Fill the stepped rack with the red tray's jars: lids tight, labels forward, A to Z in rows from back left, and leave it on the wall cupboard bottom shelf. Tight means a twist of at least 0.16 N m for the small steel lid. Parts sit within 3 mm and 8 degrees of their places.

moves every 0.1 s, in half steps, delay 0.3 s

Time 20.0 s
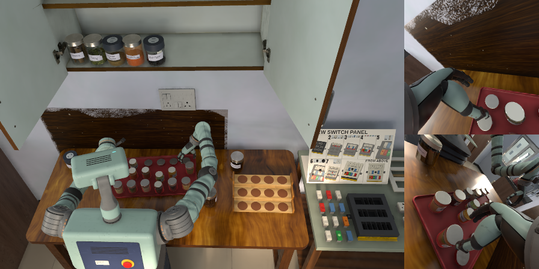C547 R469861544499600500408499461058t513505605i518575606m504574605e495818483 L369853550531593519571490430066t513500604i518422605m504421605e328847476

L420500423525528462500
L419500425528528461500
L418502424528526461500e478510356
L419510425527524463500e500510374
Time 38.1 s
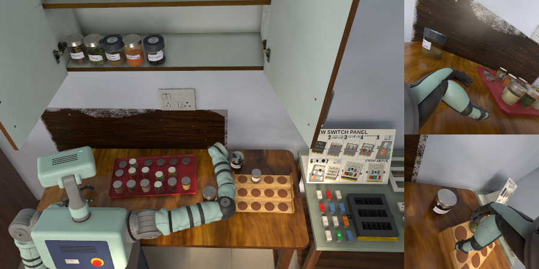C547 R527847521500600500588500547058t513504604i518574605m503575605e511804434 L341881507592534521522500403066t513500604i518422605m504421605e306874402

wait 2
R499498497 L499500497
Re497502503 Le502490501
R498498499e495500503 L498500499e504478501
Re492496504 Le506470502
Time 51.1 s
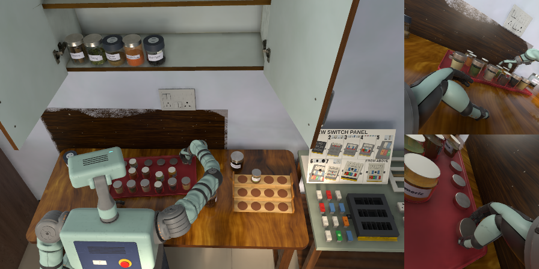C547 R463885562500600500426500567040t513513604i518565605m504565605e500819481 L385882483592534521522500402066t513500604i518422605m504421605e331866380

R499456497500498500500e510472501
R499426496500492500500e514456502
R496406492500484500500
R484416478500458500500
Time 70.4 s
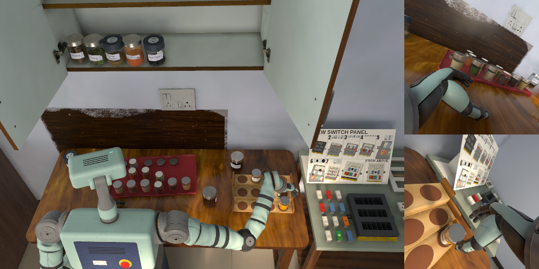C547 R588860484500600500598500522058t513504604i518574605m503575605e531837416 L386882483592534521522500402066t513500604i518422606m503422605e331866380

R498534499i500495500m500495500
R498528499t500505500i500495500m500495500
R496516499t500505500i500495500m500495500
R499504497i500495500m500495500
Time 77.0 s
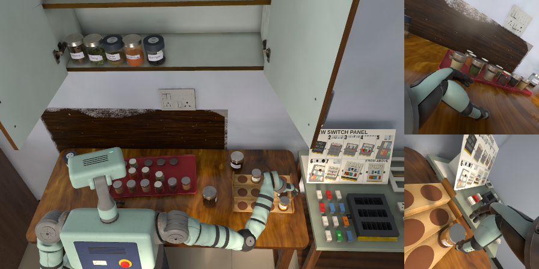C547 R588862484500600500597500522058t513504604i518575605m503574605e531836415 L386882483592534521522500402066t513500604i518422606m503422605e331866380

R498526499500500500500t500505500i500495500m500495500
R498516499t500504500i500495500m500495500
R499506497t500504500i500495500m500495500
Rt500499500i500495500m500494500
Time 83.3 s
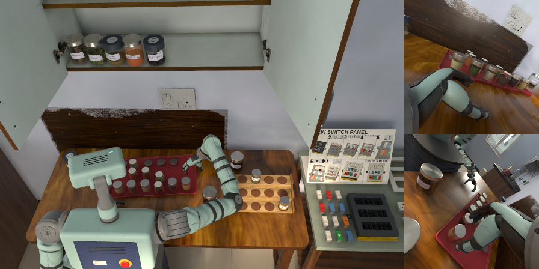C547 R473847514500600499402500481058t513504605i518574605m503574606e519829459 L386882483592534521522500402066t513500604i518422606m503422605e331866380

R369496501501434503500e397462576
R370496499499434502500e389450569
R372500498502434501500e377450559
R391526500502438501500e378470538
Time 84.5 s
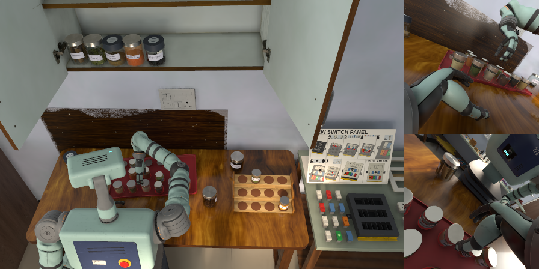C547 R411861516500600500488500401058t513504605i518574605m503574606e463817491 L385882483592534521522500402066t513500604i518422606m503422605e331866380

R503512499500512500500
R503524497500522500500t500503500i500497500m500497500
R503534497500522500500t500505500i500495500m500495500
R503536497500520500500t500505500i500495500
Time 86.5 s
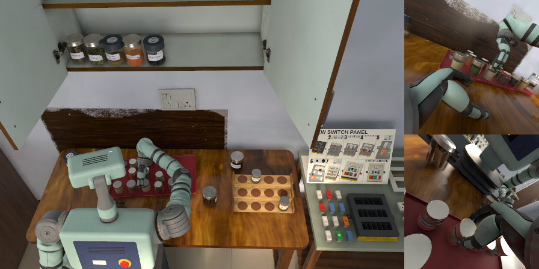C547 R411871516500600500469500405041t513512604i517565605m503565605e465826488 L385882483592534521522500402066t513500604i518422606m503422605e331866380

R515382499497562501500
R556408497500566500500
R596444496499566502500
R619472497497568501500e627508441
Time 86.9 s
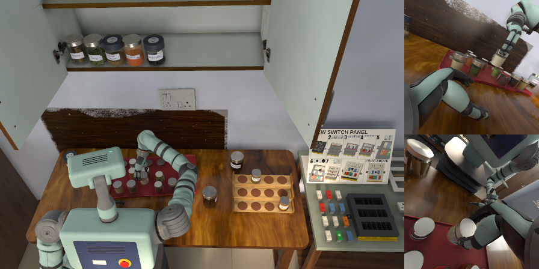C547 R411852516500600500446500416041t513512604i517565605m503565605e475818490 L385882483592534521522500402066t513500604i518422606m503422605e331866380

R630490496497568501500
R630498495497568501500
R626498493498566499500
R626496489498566499500
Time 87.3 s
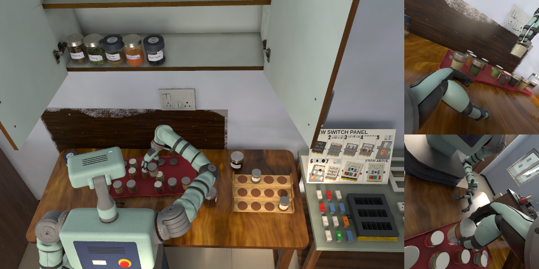C547 R429839516500600501412500453041t513512604i517565605m503565605e499814482 L385882483592534521522500402066t513500604i518422606m503422605e331866380

R625496484498566499500
R626498483498566499500
R626498483498564499500
R625498480499566497500
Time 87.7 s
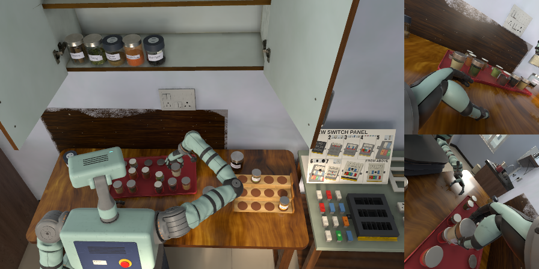C547 R455839515499600500400499497041t513512604i517565605m503565605e524813461 L386882483592534521522500402066t513500604i518422606m503422605e331866380

R617496477501564498500t499513498i500492499
R588496481501548498500
R558498483499532497500
R546498488498524499500e491438470
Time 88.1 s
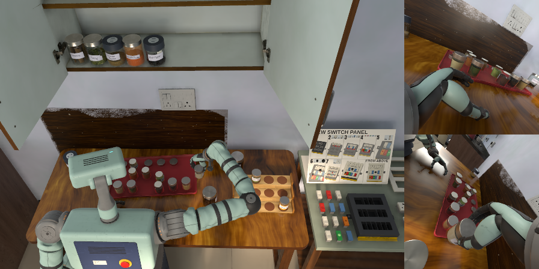C547 R487839511499600500415499552041t513512604i517565605m503565605e537801435 L386882483592534521522500402066t513500604i518422606m503422605e331866380

R542496488500522500500
R540496486501524498500
R564498477498536499500t502513499m500495499
R599496469498554499500
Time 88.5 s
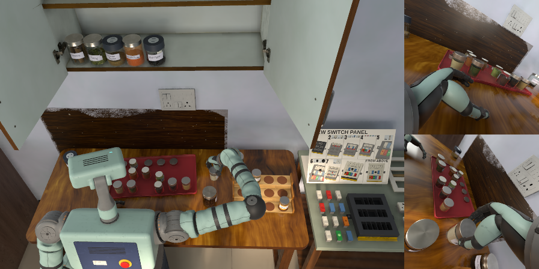C547 R502839508499600500432500573041t512512604i518565605m503565605e537784422 L386882483592534521522500402066t513500604i518422606m503422605e331866380

R619496464501564498500
R623496460501566498500
R619498457499568497500
R618498455499568497500
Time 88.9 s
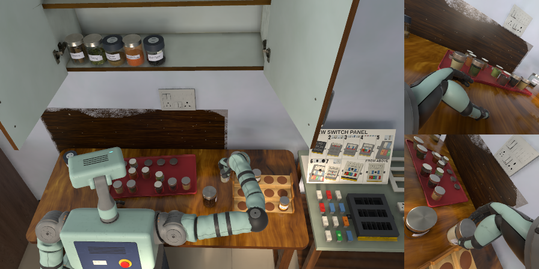C547 R518839504499600500458500591041t512512605i518565605m503565605e539794412 L386882483592534521522500402066t513500604i518422606m503422605e331866380

R617498452498568499500e495500465
R617498450498568499500
R604516454499566497500
R583546464499562497500
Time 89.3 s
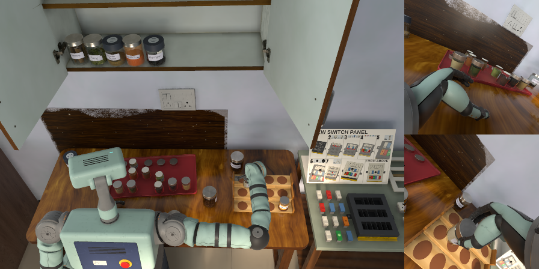C547 R542839496499600500502500600041t513512605i518565605m503565605e539801399 L386882483592534521522500402066t513500604i518422606m503422605e331866380

R552560477499548497500
R520556490499532497500
R501538496501518498500
hold
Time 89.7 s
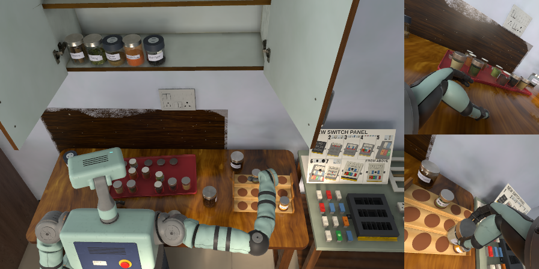C547 R569844486499600500555500584041t513512605i518565605m503565605e538800395 L386882483592534521522500402066t513500604i518422606m503422605e331866380

R497500497
hold
hold
hold
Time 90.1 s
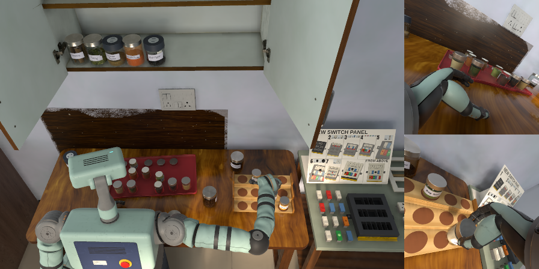C547 R571853485500600500567500574041t513512605i518565605m503565605e538801395 L386882483592534521522500402066t513500604i518422606m503422605e331866380

R498512499498504499500
R498532499498508499500
R497550501500512500500
R497558501500514500500
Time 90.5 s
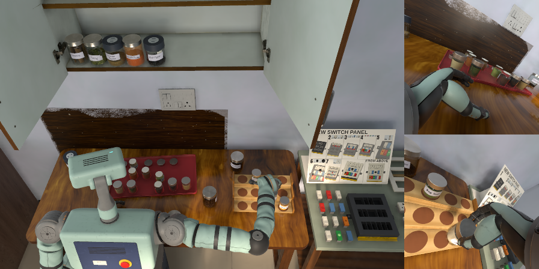C547 R571853485500600500567500574041t513512605i518565605m503565605e538801395 L386882483592534521522500402066t513500604i518422606m503422605e331866380

R498550499500510500500
R499536497t500510498i500494499m500496499
R499524497t500503500i500498500m500499500e500508506
R497516497t500499500i500501500m500501500e500504506
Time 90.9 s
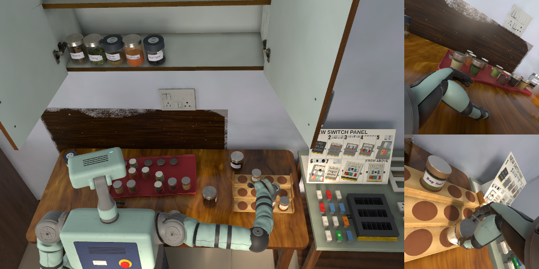C547 R571866485500600499574501568041t513512605i518565605m503565605e539802399 L386882483592534521522500402066t513500604i518422606m503422605e331866380

R496506499t500499500m500502500
Rt500499500i500502500m500502500
Rt500498500i500503500m500503500
Rt500495500i500506500m500506500
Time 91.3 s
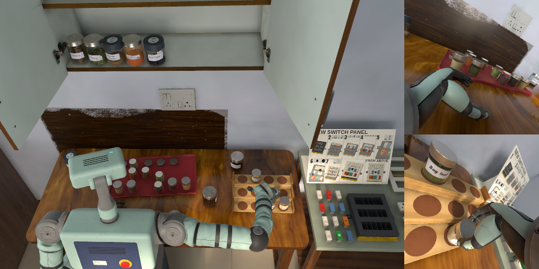C547 R571871485500600499574501567043t512510605i518565605m503566606e539804400 L386882483592534521522500402066t513500604i518422606m503422605e331866380

Rt500494500i500507500m500507500
hold
Rt500498500
hold
R499492497
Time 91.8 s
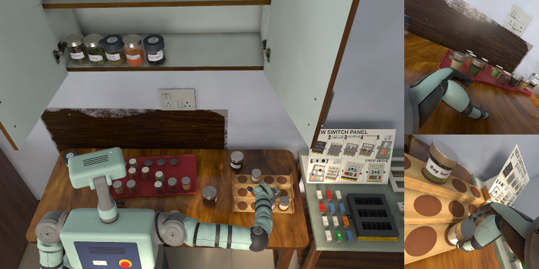C547 R571872485500600499574501567053t512506605i518571605m503572606e539805401 L386882483592534521522500402066t513500604i518422606m503422605e331866380

R499472497501496498500
R498446499501486498500
R496418501500464500500
R486398504499442502500
R456412519500428500500
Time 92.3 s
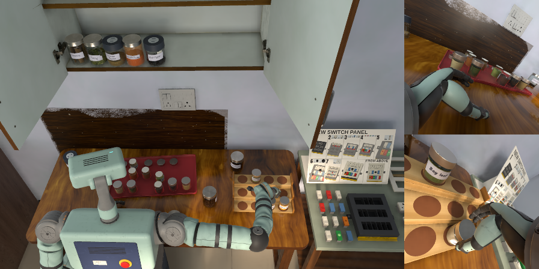C547 R571869485500600500573500568058t512504605i518574605m503574606e539804400 L386882483592534521522500402066t513500604i518422606m503422605e331866380

R424438538500422500500
R405466551499420502500
R396486554499420502500
R391494555501418503500
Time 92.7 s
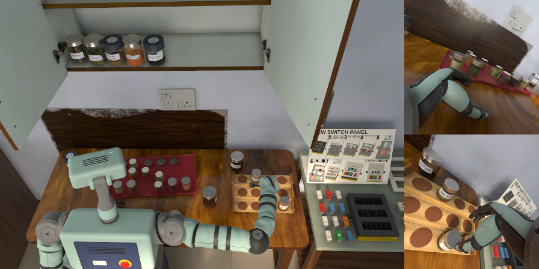C547 R567851487500600500541500591058t512504605i518574605m503574606e538799396 L386882482592534521522500402066t513500604i518422606m503422605e331866380

R391496555501418503500
R391496555501420503500e503504581 Le498500499
R389496554501424503500e498520588 Le496500501
R386494557502440501500e493534590
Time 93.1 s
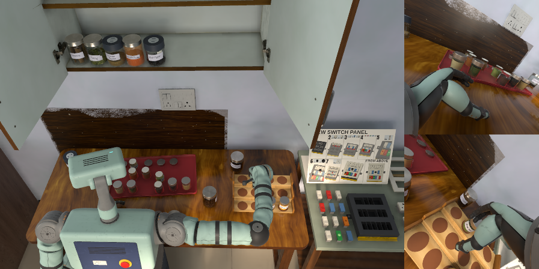C547 R545847499500600499481501598058t512504605i518574605m503574606e539800405 L386882483592534521522500402066t513500604i518422606m503422605e331866380

R384494559502460501500
R381496560501478503500
R379496559
R379494559
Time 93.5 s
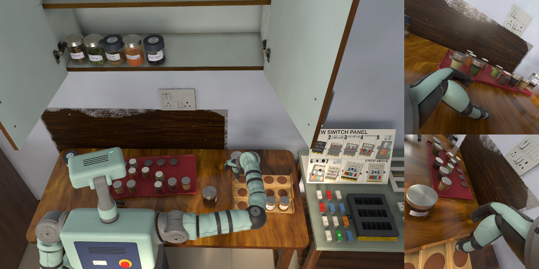C547 R521848512501600499433501574058t512504605i518574605m503574606e539803424 L386882483592534521522500402066t513500604i518422606m503422605e330866380

R379494559
R381496560
R381496560
R379496559
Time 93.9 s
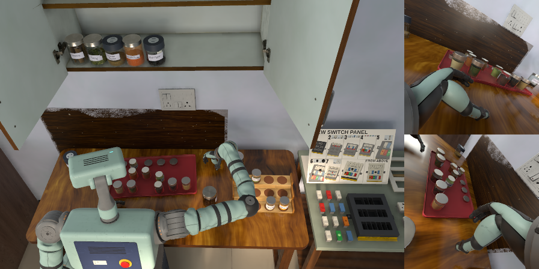C547 R495847525500600499426501567058t512504605i518574605m503574606e534811442 L386882483592534521522500402066t513500604i518422606m503422605e331866380

R379496559
R379496559
R379496559
R381496560
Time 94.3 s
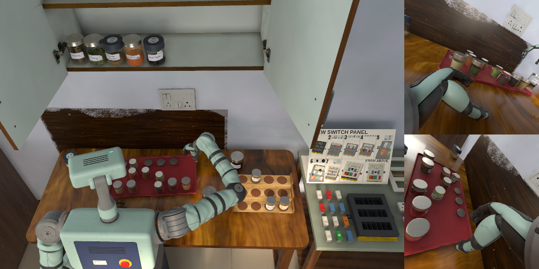C547 R470848539500600499426501567058t512504605i518574605m503574606e522817462 L386882483592534521522500402066t513500604i518422606m503422605e331866380

R384502557
R403530546
R425558534
R458564518
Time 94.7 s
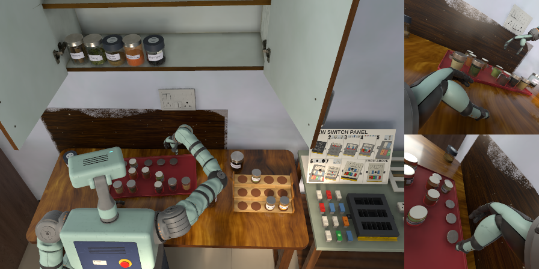C547 R444848552499600499426501567058t512504605i518574605m503574606e503818480 L386882483592534521522500402066t513500604i518422606m503422605e331866380

R485552506
R498528499
hold
R501498498
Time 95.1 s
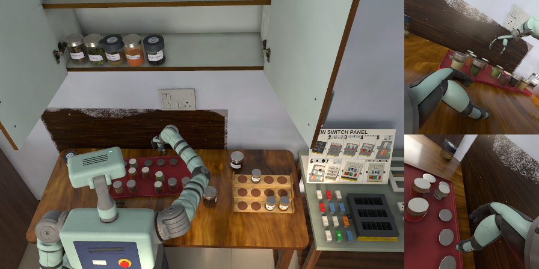C547 R428858560499600499426500567058t512504605i518574605m503574606e486822486 L385882483592534521522500402066t513500604i518422606m503422605e330866380

R501498498501500498500
hold
R499496497
Re504480506
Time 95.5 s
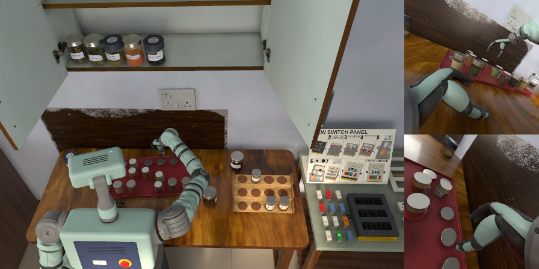C547 R427862560499600500426500567058t512504605i518574605m503574606e486824485 L386882483592534521522500402066t513500604i518422606m503422605e330866380

R499496497e511456510
Re513446511
R501496498e509444511
Re503446509
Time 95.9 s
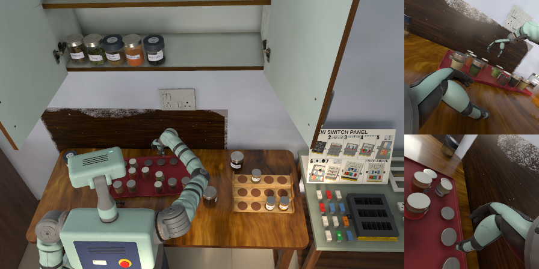C547 R427862560500600500426500567058t512504605i518574605m503574606e486822486 L385882483592534521522500402066t513500604i518422606m503422605e330866380

Re497446509
Re493448508
Re491454508
hold
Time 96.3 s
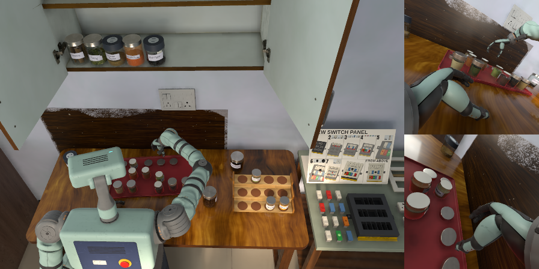C547 R427863560500600500426500567058t512504605i518574605m503574606e489810488 L385882483592534521522500402066t513500604i518422606m503422605e330866380

R501496498
hold
hold
R499504496500534500500e493468502
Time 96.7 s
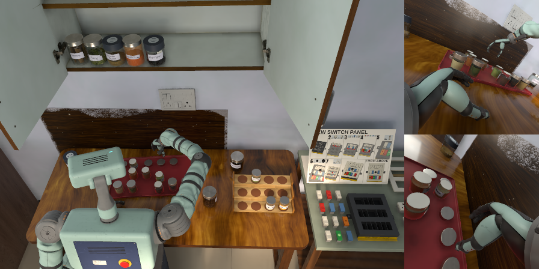C547 R427863560500600500426500567058t512504605i518574605m503574606e488800489 L385882483592534521522500402066t513500604i518422606m503422605e330866380

R499512496500568500500
R498512493500578500500
R497514495500578500500
R499520497502574501500
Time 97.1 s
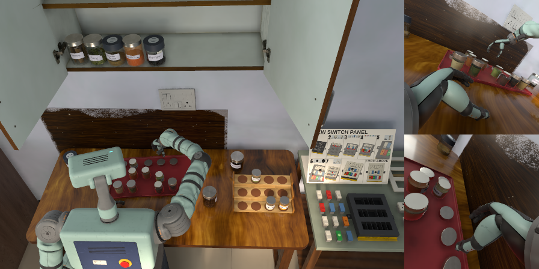C547 R427863561500600499434501575058t512504605i518574605m503574606e488797490 L386882483592534521522500402066t513500604i518422606m503422605e330866380

R499530497503566499500
R499548497501540498500
R499562496501514498500
R501554496
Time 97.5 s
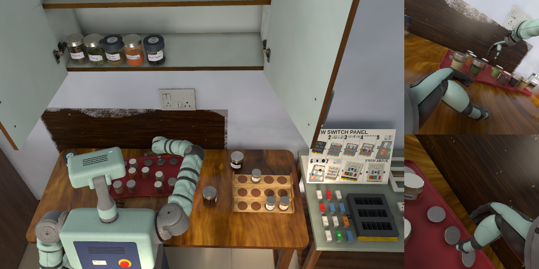C547 R427868560499600499486501599058t512504605i518574605m503574606e480790492 L385882483592534521522500402066t513500604i518422606m503422605e330866380

R501538498t500502500i500497500m500497500
R499526497t500504500i500495500m500495500e487520502
R499518497i500495500e489514501
R501508498t500504500i500495500m500495500e494510500
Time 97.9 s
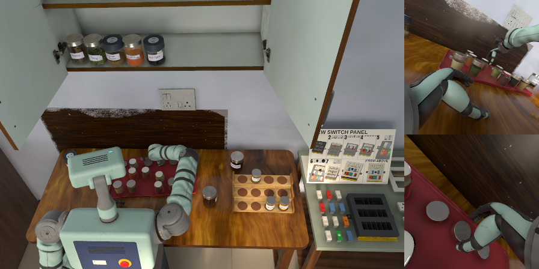C547 R427880560500600500504500600058t512504605i518574605m503574606e474798493 L385882483592534521522500402066t513500604i518422606m503422605e330866380

Rt500504500i500495500m500495500
Rt500504500i500495500m500494500
Rt500504500i500495500m500494500
Rt500499500i499500500m500494500
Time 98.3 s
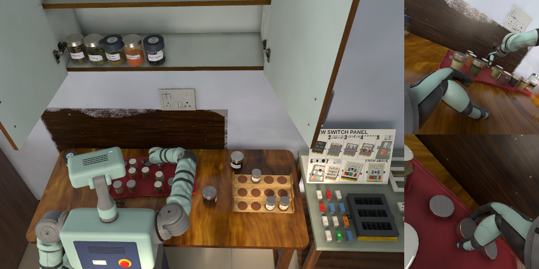C547 R427885560500600500504500600049t512507605i518569605m503569606e473801493 L385882483592534521522500402066t513500604i518422606m503422605e330866380

Rt501504499i499498499m500499499
Rt501514499i499493499m500497499
Rt501523496i500487498m501495498
Rt501523496i500486498m501493498
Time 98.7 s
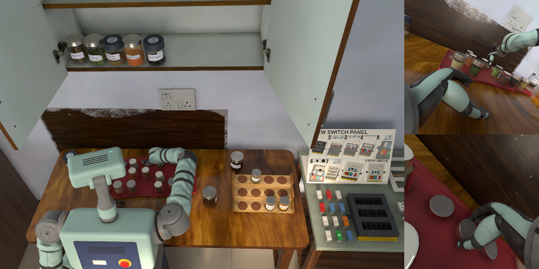C547 R427885560500600500504500600043t512509605i518565605m503564606e473801493 L385882483592534521522500402066t513500604i518422606m503422605e330866380

Rt501523496i500484497m501491498
R501494498
R501480498
R501462498t502523495
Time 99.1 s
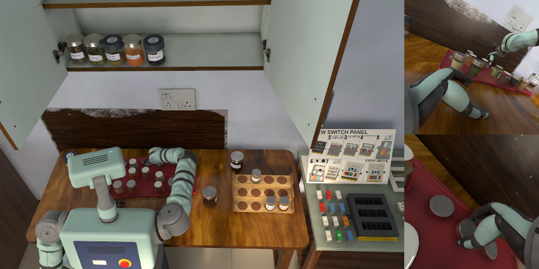C547 R427885560500600500504500600040t513512604i518564605m504564605e473801493 L385882483592534521522500402066t513500604i518422606m503422605e330866380

R501438496500498500500
R502418494500490500500
R502424488500464500500
R501440477500436500500e551464485
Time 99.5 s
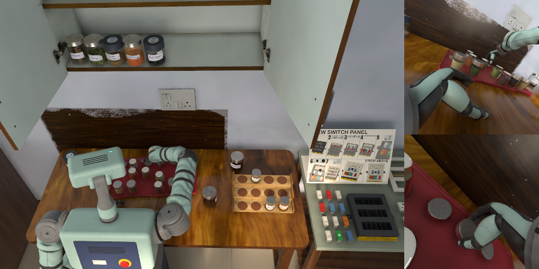C547 R427882560500600500504500600040t512511605i518563605m504563606e474798493 L385882483592534521522500402066t513500604i518422606m503422605e330866380

R503458465500426500500
R504472457497424501500
R503484453497422501500
R502492448499422502500
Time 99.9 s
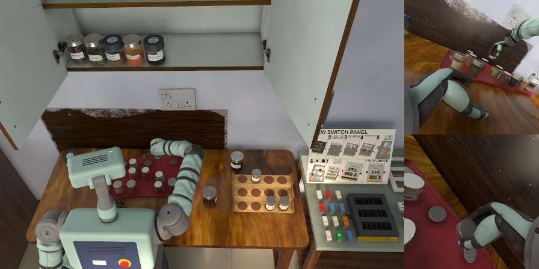C547 R427865557500600501477500597040t512511604i518563605m504564606e483788491 L385882483592534521522500402066t513500604i518422606m503422605e330866380

R502494448499422502500
R502494448499422502500
R502494448499422502500
R500496448500422500500
